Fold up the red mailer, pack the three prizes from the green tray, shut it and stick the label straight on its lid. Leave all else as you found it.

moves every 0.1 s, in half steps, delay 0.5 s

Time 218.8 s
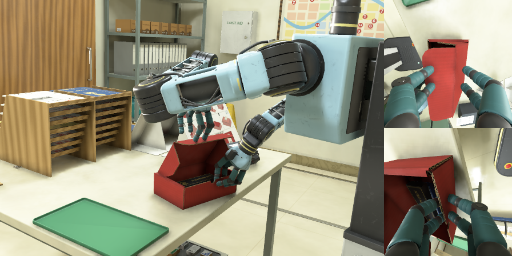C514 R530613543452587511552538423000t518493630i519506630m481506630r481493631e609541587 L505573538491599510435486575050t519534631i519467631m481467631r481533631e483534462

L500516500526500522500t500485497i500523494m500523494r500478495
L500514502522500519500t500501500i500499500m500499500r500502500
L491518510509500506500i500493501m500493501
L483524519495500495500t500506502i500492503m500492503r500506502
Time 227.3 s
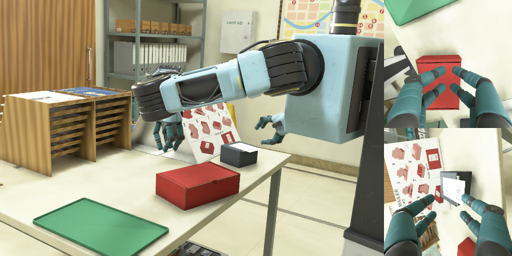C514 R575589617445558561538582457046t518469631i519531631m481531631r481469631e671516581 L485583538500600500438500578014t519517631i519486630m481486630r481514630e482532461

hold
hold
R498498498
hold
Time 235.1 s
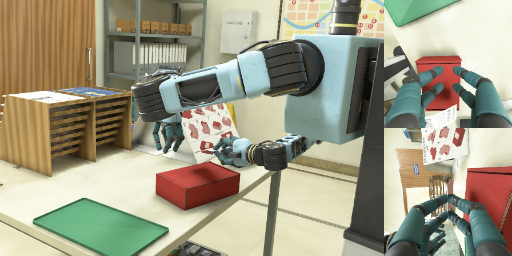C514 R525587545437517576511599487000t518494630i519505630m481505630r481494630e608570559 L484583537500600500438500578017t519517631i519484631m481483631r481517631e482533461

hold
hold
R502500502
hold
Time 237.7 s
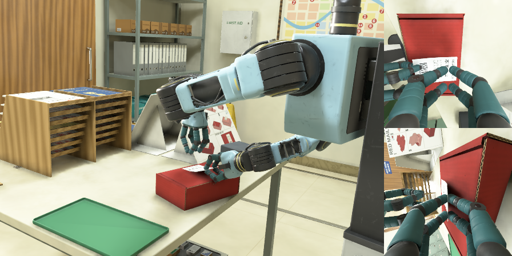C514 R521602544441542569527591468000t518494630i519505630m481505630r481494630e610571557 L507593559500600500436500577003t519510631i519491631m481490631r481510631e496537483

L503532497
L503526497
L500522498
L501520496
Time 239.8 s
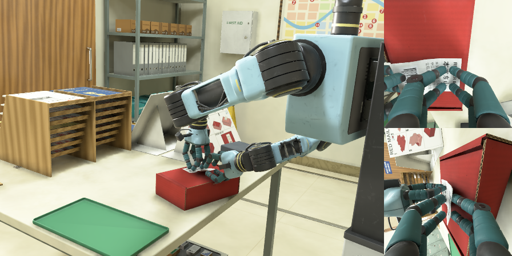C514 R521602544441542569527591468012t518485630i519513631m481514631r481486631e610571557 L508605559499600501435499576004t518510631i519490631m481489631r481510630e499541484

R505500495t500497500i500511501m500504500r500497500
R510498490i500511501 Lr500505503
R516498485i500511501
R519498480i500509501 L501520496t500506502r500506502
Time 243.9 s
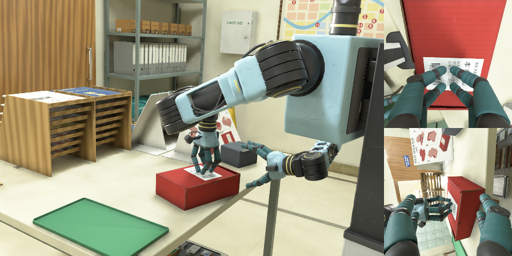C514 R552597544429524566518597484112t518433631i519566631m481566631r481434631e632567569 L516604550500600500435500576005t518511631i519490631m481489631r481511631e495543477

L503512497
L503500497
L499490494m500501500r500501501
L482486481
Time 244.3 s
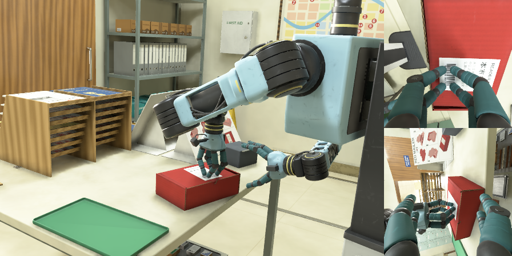C514 R552597543429524566518597484112t518433631i519566631m481566631r481434631e632567569 L521606545500600500435499576005t518511631i519490631m481489631r481510631e494545474

L461482466t500506500i500493500m500494500r500507500
L444478450t500518500i500481500m500481500r500518500
L431470441t500529500i500470500m500470500r500529500
L422458437t500535500i500464500m500464500r500536500
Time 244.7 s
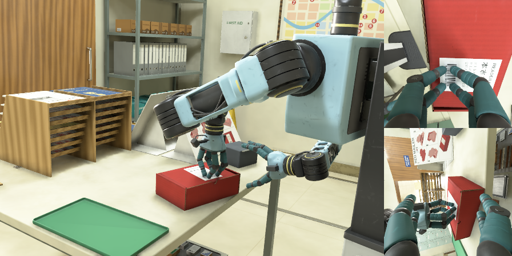C514 R552597543429524566518597484112t518433631i519566631m481566631r481434631e632567569 L521606545500600500435500576005t518511631i519490631m481489631r481511631e494545474

L414446435t500537499i500461499m500461499r500539499
L413436433t500524500m500472499r500529499
L411432430t500514500i500482499m500482499
L409430430t500506500i500492499
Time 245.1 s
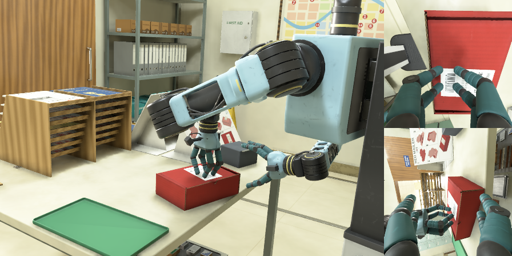C514 R552597543429524566518597484112t518433631i519566631m481566631r481434631e632567569 L515603540500600500435500576027t518522631i519479632m481479631r481521632e490544469

L409430430e477450423
L407430431r500501500
L413434433
L439452453
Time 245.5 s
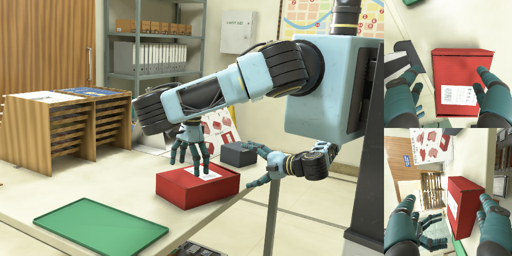C514 R552597543429524566518597484112t518433631i519566631m481566631r481434631e632567569 L501594529500600501435499576107t518562631i519439632m481439632r481561632e484539456

L469474474
L492490492
hold
hold
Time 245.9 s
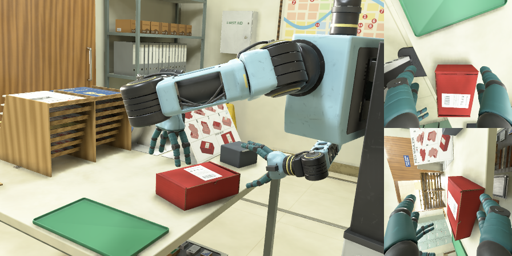C514 R552597543429524566518597484112t518433631i519566631m481566631r481434631e632566569 L483581516500600501435499576112t518566631i519434631m481434631r481566631e479530440

hold
hold
hold
hold
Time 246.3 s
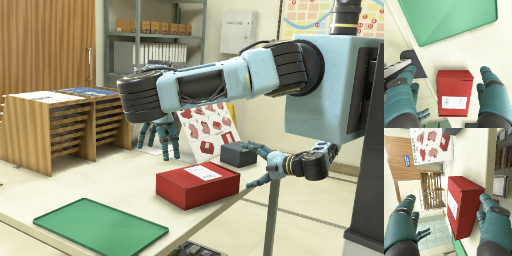C514 R552597543429524566518597484112t518433631i519566631m481566631r481434631e632566569 L479578513500600500435500576112t518567631i519434631m481434631r481566631e479528437

hold
hold
hold
hold
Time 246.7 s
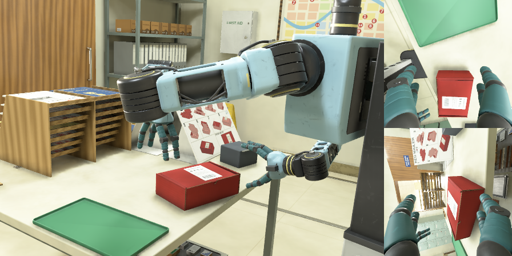C514 R552597543429524566518597484112t518433631i519566631m481566631r481434631e632566569 L479578513500600500435500576112t518567631i519434631m481434631r481566631e479528437

hold
hold
hold
hold
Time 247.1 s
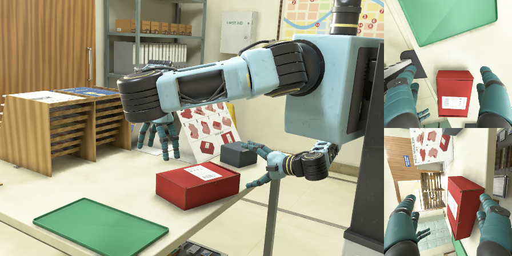C514 R552597543429524566518597484112t518433631i519566631m481566631r481434631e632567569 L479578513500600500435500576112t518567631i519434631m481434631r481566631e479528437

done
